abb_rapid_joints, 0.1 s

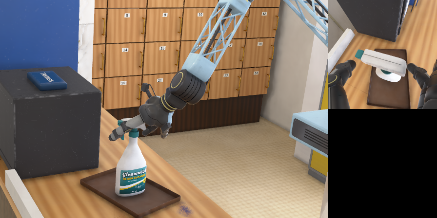R joints -43 44 32 114 70 -45 52, 454 642 225, 61 32 -73, 33 -93 -13, 125, tips 0 -77 176, 30 123 159, 0 72 178, -30 125 156. Torso joints 698. Camera -1023 1377 888, 82 -47 -33, -47 -88 8
MoveAbsJ [-42.7,43.9,31.7,113.7,70.2,-45.1,52.0], vmax, fine, tool0;
g_MoveTo 125.1;
Set_thumb [0.0,-76.8,176.5];
Set_index [30.3,122.7,158.8];
Set_middle [0.0,71.7,178.2];
Set_ring [-30.3,125.0,156.5];
Set_torso [697.6];

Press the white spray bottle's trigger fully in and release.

MoveAbsJ [-45.3,45.6,31.3,112.8,70.8,-52.0,59.8], vmax, fine, tool0;
g_MoveTo 116.9;
Set_thumb [0.0,-71.8,175.5];
Set_index [30.3,124.7,157.0];
Set_middle [0.0,66.7,178.2];
Set_ring [-30.3,124.7,156.0];
